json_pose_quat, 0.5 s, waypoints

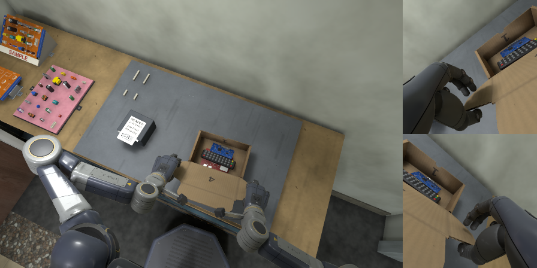R 387 -145 1011, 13 0 -99, 99 0 13, 31, tips 15 24 125, 23 69 126, 6 70 125, -10 40 66, -22 39 59. L 387 143 1011, 13 0 -99, -99 1 -13, 31, tips 15 -24 125, 24 -70 125, 6 -70 126, -10 -40 66, -21 -39 60. Base. Camera 194 -28 1949, 36 12 -93, 32 -95 0
{"right": {"position": [0.387, -0.145, 1.011], "rotation": [0.049, 0.706, 0.705, 0.046], "gripper": 0.031, "thumb": [0.015, 0.024, 0.125], "index": [0.023, 0.069, 0.126], "middle": [0.006, 0.070, 0.125], "ring": [-0.010, 0.040, 0.066], "little": [-0.022, 0.039, 0.059]}, "left": {"position": [0.387, 0.143, 1.011], "rotation": [0.048, -0.703, 0.708, -0.047], "gripper": 0.031, "thumb": [0.015, -0.024, 0.125], "index": [0.024, -0.070, 0.125], "middle": [0.006, -0.070, 0.126], "ring": [-0.010, -0.040, 0.066], "little": [-0.021, -0.039, 0.060]}, "base": [0.000, 0.000, 0.000]}

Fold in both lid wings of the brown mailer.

{"right": {"position": [0.393, -0.145, 1.019], "gripper": 0.020, "thumb": [0.015, 0.030, 0.125], "index": [0.023, 0.063, 0.126], "middle": [0.006, 0.065, 0.125], "ring": [-0.010, 0.040, 0.065], "little": [-0.021, 0.039, 0.059]}, "left": {"position": [0.394, 0.143, 1.019], "gripper": 0.020, "thumb": [0.015, -0.030, 0.125], "index": [0.023, -0.065, 0.125], "middle": [0.006, -0.064, 0.125]}}
